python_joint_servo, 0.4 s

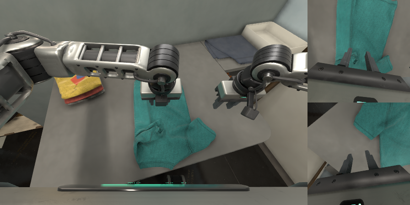R joints 71 68 -85 129 -111 81 -118, 358 -248 892, 14 0 -99, -1 100 0, 39. L joints 77 13 -90 110 -116 93 98, 366 -20 904, 23 0 -97, 1 -100 0, 40. Torso joints 418. Base. Head 0 56. Camera 111 0 1278, 56 0 -83, 0 -100 0
right.servo_j([1.232, 1.178, -1.475, 2.248, -1.932, 1.421, -2.058])
right.gripper.move(0.039)
left.servo_j([1.336, 0.221, -1.572, 1.927, -2.033, 1.631, 1.706])
left.gripper.move(0.040)
torso.move(0.418)
base.move(0.000, 0.000, 0.000)
head.move(-0.001, 0.980)

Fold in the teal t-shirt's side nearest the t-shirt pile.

left.servo_j([1.245, 0.208, -1.608, 1.989, -2.043, 1.634, 1.830])
left.gripper.move(0.043)
head.move(-0.001, 0.978)
